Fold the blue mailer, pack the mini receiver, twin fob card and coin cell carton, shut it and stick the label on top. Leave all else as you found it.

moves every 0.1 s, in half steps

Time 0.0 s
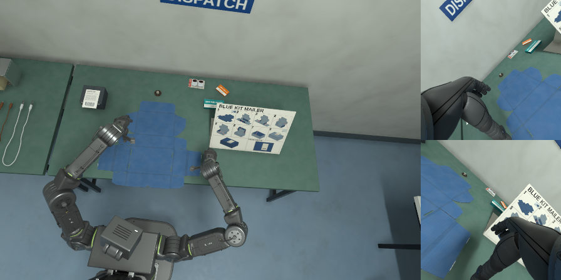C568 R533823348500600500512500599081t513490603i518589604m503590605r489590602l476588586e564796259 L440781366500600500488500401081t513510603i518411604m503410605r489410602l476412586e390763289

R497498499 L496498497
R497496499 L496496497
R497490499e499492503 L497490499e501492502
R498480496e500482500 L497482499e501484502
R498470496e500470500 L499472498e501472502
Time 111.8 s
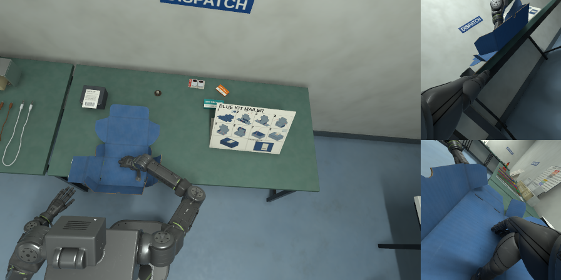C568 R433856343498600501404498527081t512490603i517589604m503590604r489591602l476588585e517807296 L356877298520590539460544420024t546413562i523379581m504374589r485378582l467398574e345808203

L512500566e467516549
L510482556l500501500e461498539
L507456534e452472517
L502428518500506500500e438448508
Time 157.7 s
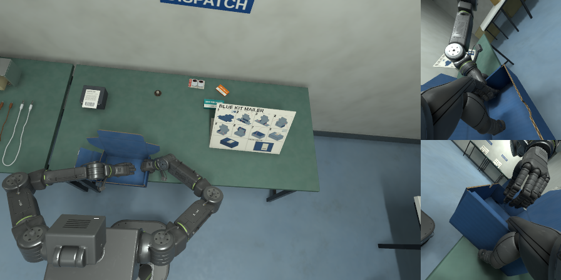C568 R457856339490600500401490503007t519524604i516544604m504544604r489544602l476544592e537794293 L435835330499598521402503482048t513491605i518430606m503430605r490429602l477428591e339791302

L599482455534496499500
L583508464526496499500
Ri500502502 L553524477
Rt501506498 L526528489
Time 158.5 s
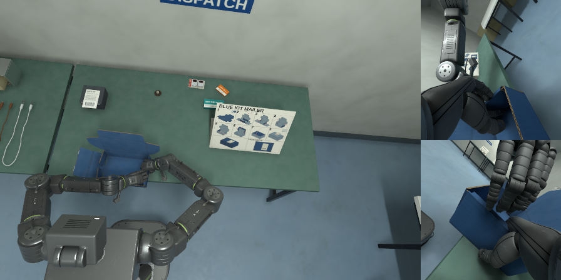C568 R457856339490599500401490503006t519525604i516543605m504544604r489544602l476544592e537794293 L450837324499593537402506481049t513491605i517429605m503430605r490429602l477428591e353801303

L498520500
Rt500506497i500505500m501501499r500502500l500501500 Li502501500
Li502502500
Ri500505501 L496518502498500504500
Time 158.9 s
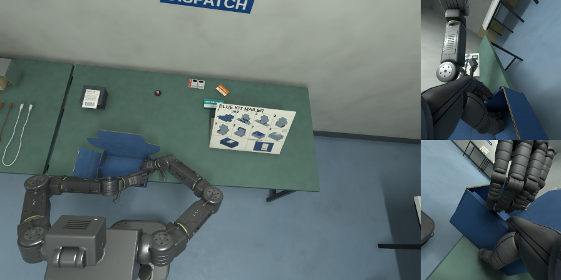C568 R457856339490599501401490503007t519525603i516545604m505545603r489546602l476545592e536794293 L450838324501593538402508481049t513491605i515429604m503430605r490429602l477428591e352802303

Rt501506498
L496516502i503502501
hold
Rm500500501 Li503503502
hold
Rt501505499i500505502 Li504504502
hold
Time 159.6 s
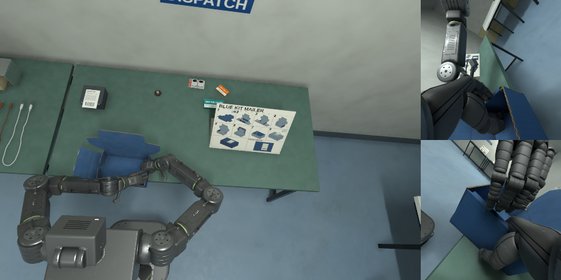C568 R457856339490600501401490503008t519525603i516545604m505546604r489546602l476545592e536794293 L450838324502593538402509482049t513491605i515429605m503430605r490429602l477428591e352802303

Rm499500500
Rt500505499 Li504504500
L496510502i505504500
L494496504
L492486504
Ri500506502 L490488502
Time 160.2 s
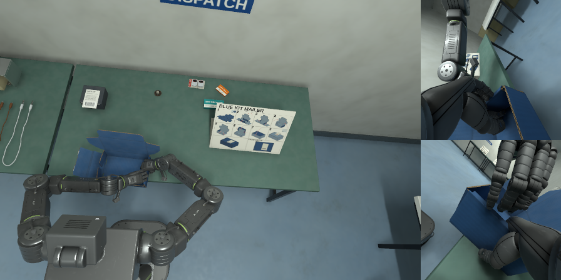C568 R457856339490600500401490503008t519525603i516545604m504546604r489546602l476545592e537794293 L449837325501593537402508481049t513491605i519429605m503430605r490429602l477428591e352801303

L490494500t500501500i502505500
L492502500i501505500
L494510500
L496516500i499503500e498498500
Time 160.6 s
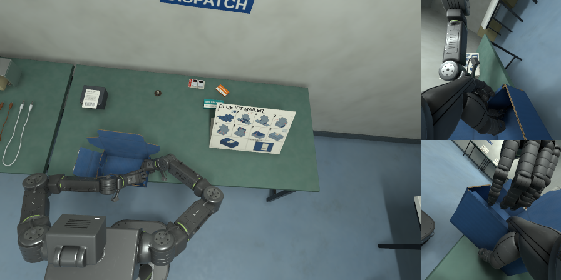C568 R457856339490600501401490503008t519526603i516545604m504546604r489546602l476545592e537794293 L448836325500593537402507481048t513491605i522431606m503430605r490429602l477428591e351801303

Ri500506502 L496520500
Rt500504499 L496524500i499503500
L496526502i499503500
L496526504i499502500
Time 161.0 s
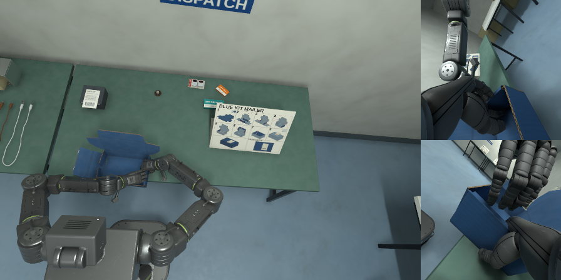C568 R457856339490600501401490503008t519525603i516545604m504546604r489546602l476545592e536794293 L448837324501593537402509482048t513491605i519431605m503430605r490429602l477428591e351800303

hold
Li500502501
hold
Ri500506503 Li501501501
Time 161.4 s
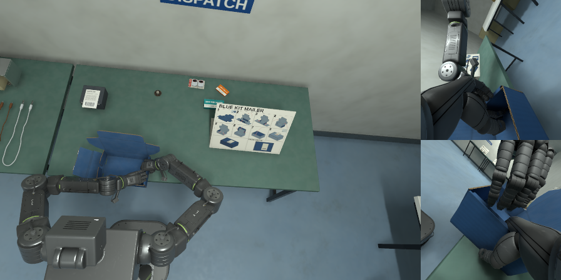C568 R457856339490600501401490503008t519526603i516546604m504546604r489546602l476545592e536794293 L449837324502593537402509482048t513491605i517432605m503430605r490429602l477428591e350801303

hold
Li501500501
Rt501503499
Ri500506501
Rr500499500 Li501499502
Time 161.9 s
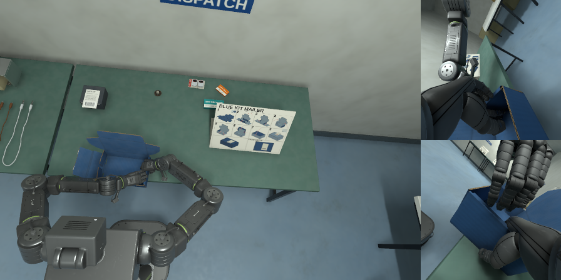C568 R457856339490599501401490503007t519526603i516545605m504546604r489546602l476545592e537794293 L449837324502593537402509482048t513491605i517432605m503430605r490429602l477428591e350801303

Rt499498500i500517501m500510500r500508500l500507499
R496508500t496491501i500525500m500516501r500518500l500516500 Li502499502
R494508500t494489501i501530500m500516501l501520500 Li502498501
R494506500i502525499r500511500l501514500
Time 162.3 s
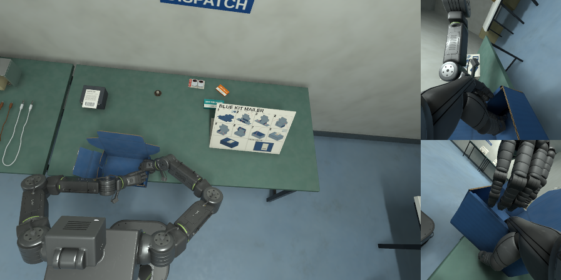C568 R457856339490599500401490503024t518522603i516561605m504557604r489557602l475555592e536794293 L448837324502593537402509482048t513491605i517432606m503430605r490429602l477428591e350801303

Rt494492502i502504500l501507499
Rt493492501i501492500m500502500 Li502499500
Rt493492501i500489501
Rt493492500i500492500
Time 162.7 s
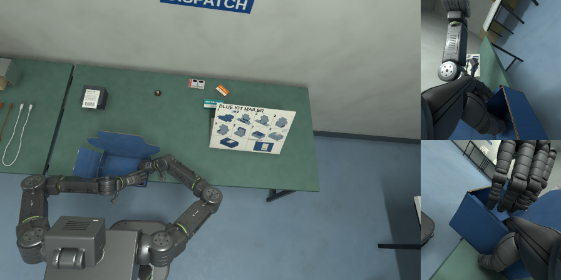C568 R456856338490600500401490503036t515518604i518569605m504564605r489564602l476566592e536794293 L448837324502593537402509482049t513491605i517430606m503430605r490429602l477428591e350801303

R502508504t493492500
Rt493492500
Rt494492500
hold
Rt495493501
Rt496493501
Li502500501
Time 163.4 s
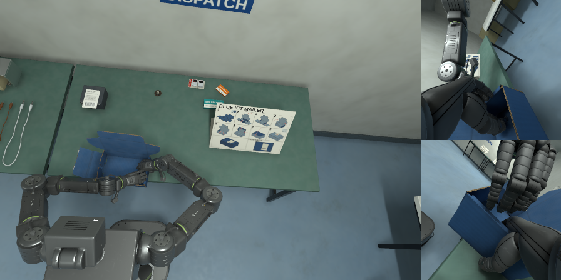C568 R456856338491600500401491503037t511514605i518564605m504564605r489564602l476566592e536794294 L448837324502593537402509482049t513491605i517430605m503430605r490429602l477428591e350801303

hold
Rt497494500
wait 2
Rt498493500 L498524508
L496526510
L496528510
hold
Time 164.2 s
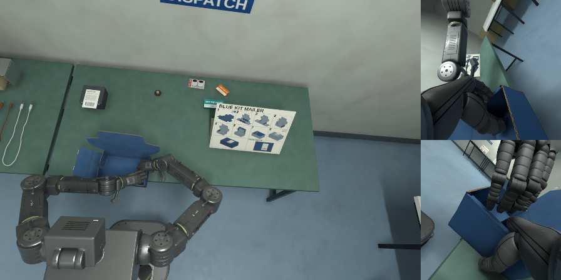C568 R456856338491600500401491503037t511514605i518564605m504564605r489564602l476566592e536794294 L448837324503593538402510482049t513491605i518430605m503430605r490429602l477428591e350801303

hold
Rt499494500
Li502501501
hold
Rt500494500 Li502502501
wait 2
R506508502t501502500i500496500m500496500r500495500l501494500
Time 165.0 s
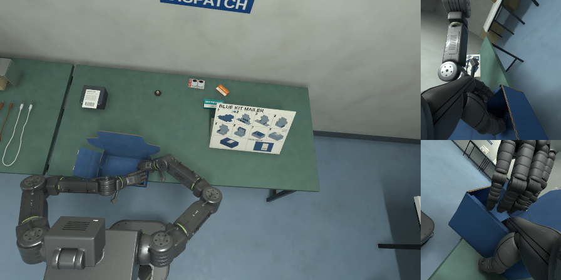C568 R456856338490600500401490503037t512514604i518564605m504564605r489564602l476566592e536794294 L448837324503593538402510483049t513491605i518429605m503430605r490429602l477428591e350801302

R510506500t501503500
R510506500t501504500i500496500m500496500
R510506498t501504500i500496500m500496500r500496500l500497500 Li502502501
Rt501503501m500496501 L496528510
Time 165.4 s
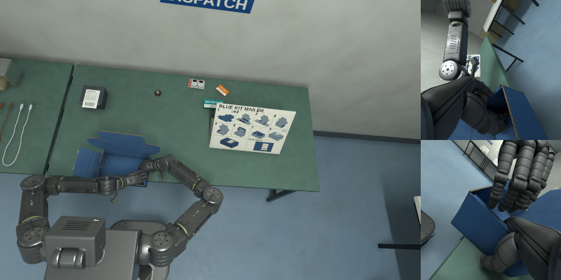C568 R457856338490600501401490503028t511519604i518559605m504559605r489559602l477560592e537794293 L448837324503593537402510483049t513491605i518430605m503430605r490429602l477428591e350801302

Ri500497501 L496526510i502502501
R502508500t502502501m500498500 L496514510
R502514502t502504500i500498500m500498499 L496498510
Rt502502500i500499499m500500499 L498484508i502502501
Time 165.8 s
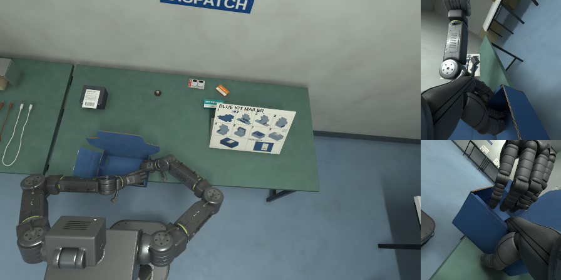C568 R458856338490600501401490503022t512522604i518556605m504556605r489557602l477559592e537794293 L448837325501593537402509482049t513491605i519430606m503430605r490429602l477428591e350800303

R500514500 L492470508t500503500i501499501m500497500r500497500l500497500
Rt501501500i500501500 L460458507i500498500
L420450510500500500500i498497499m500498500
Rt500500501 L388450513498500494500i498498499
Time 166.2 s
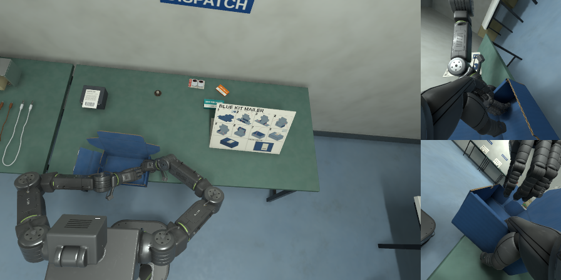C568 R458856339491600500400491503021t513523604i518556605m504556605r489557602l477559592e537793293 L441831327500593537402507482054t513494605i519429606m503427605r490426602l477425591e346796303

Rt500500501 L374452515496500486500
L370456518493500480500
L368460520493500476500
L369464524493502474500
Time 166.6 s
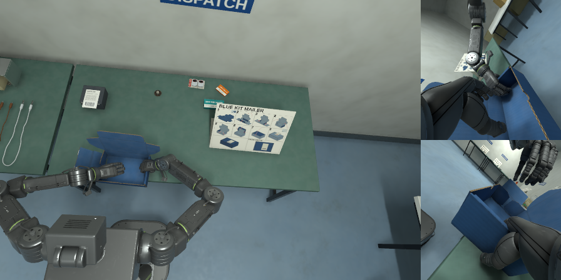C568 R458856338491600500400491503022t513522605i518556605m504557605r489557602l477559592e537793293 L421824329510594534403516482054t513494605i518428605m503427605r490426602l477425591e325784291

L369466526493500472500
L367466528493500472500
L367468530493498472500
Rt500501500 L365470532493496472500
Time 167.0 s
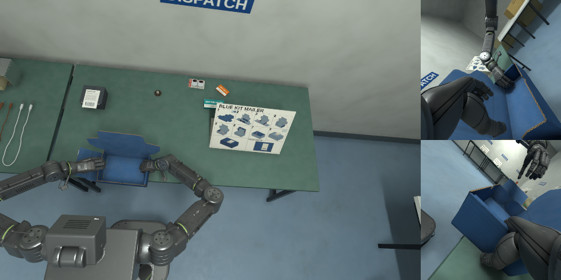C568 R458856338491600500400491503022t513522605i518556605m504557605r489557602l477559592e537793293 L403820332522593529406528482054t513494605i518428605m503427605r490426602l477425591e312770275

L365474534493496472500
L365480530495498472500
Rt500502500 L365484528495500472500
L363492524495500472500
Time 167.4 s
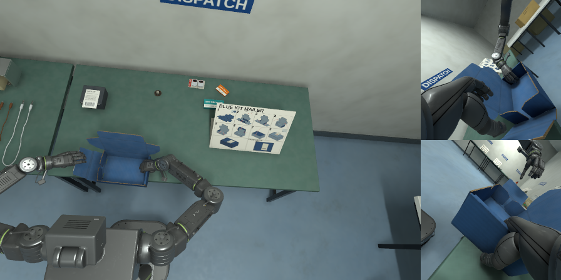C568 R458856338491600500400491503022t512522604i518556605m504557605r489557602l477559592e537793293 L379816337537589525412542480054t513494605i518428605m503427605r490426602l477425591e308765263

L367496522495498472500
L390506517497498476500
L418516514498500482500
L438524510498500486500e504524506
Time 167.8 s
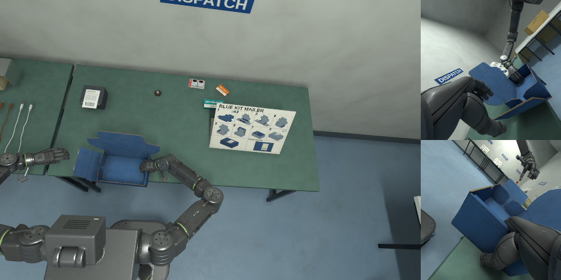C568 R457856338491600500400491503022t512522604i518556605m504557605r489557602l477559592e537793293 L362817340548584524418553479054t513494605i518428605m503427605r490426602l477425591e307764260

L448528507496500488500e506538504
L458542505496500488500e508550504
L476574503496500484500e516576512
L500606500496500482500e526602517
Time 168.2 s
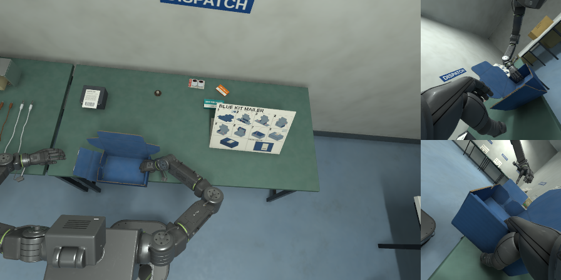C568 R458856338491600500400491503022t512522604i518556605m504557605r489557602l477559592e537793293 L356823341554581522421558478054t513494605i518428605m503427605r490426602l477425591e309771262

L520626499496500482500e538622515
Rt501503500 L528618497496498486500e542614509
Rt501503500 L522580495e532578503
Rt501503500 L512542496
